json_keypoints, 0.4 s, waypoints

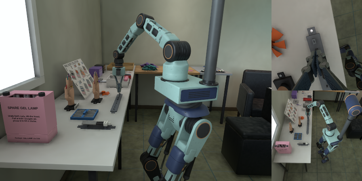R 200 -567 838, 0 0 -100, -94 34 0, 0. Base. Camera 544 894 1255, -30 -91 -27, -95 31 1
{"arm": {"points": [200.5, -567.3, 958.5, 210.0, -570.8, 838.5, 190.8, -563.9, 838.5]}, "base": [0.0, 0.0, 0.000]}

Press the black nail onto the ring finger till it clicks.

{"arm": {"points": [201.4, -568.2, 968.4, 210.7, -571.3, 848.4, 191.9, -564.5, 848.5]}, "base": [-0.1, -0.1, 0.000]}
